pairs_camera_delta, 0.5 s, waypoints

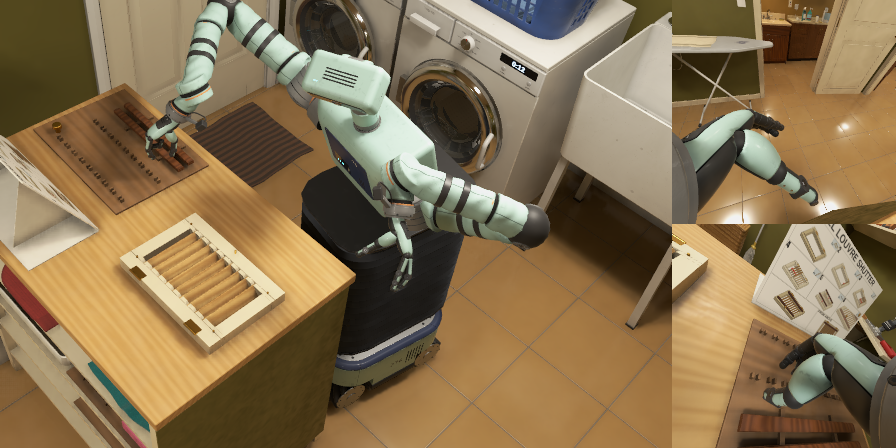R -442 -176 2012, -6 70 71, -95 18 -25, 21, tips 13 16 104, 13 62 105, 5 37 62. L 85 94 1616, -66 73 19, -70 -69 19, 81, tips 13 10 103, 18 -89 104, 3 -89 105. Base. Camera 1505, 10 -67 -74

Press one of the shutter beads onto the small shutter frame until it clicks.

R: position x=-56 y=-77 z=+86 rotation rx=+14.7 ry=-21.4 rz=-10.0 grip=-1 thumb thumb_x=+0 thumb_y=+0 thumb_z=+0 index index_x=+0 index_y=+0 index_z=+0 middle middle_x=+0 middle_y=+0 middle_z=+0 | L: position x=+0 y=+0 z=+0 rotation rx=+0.0 ry=+0.0 rz=+0.0 | base forward=+0 left=+0 turn_left=+0.0
